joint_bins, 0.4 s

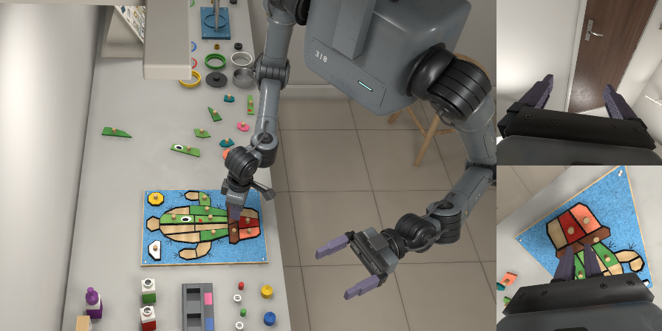R joints -12 11 -39 107 41 -91 58, 290 -109 68, 0 0 -100, 86 51 0, 21. L joints -36 14 22 137 -25 -7 29, 428 296 399, 97 -26 -3, 26 97 0, 94. Torso joints 573. Base. Camera 1075 578 1470, -50 -42 -75, -71 70 8

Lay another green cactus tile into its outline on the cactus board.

105 111 204 137 140 130 108 56 128 128 128 128 128 128 128 255 128 128 128 128
